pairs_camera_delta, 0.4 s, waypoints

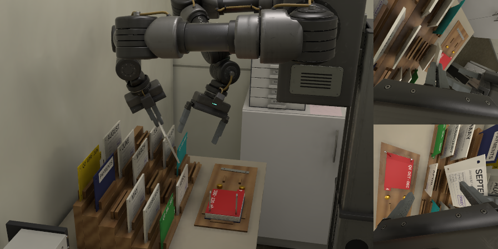R 35 30 1457, -38 91 16, -88 -30 -38, 110. L -87 -10 1460, 37 77 52, 89 -45 3, 4. Base. Camera 830, 0 -92 -38

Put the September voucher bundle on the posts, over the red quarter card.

R: position x=-37 y=-52 z=+1 rotation rx=-2.2 ry=-15.6 rz=+5.0 | L: position x=-18 y=-7 z=-9 rotation rx=+3.0 ry=-6.8 rz=-15.3 grip=-4 | base forward=+0 left=+0 turn_left=+0.0
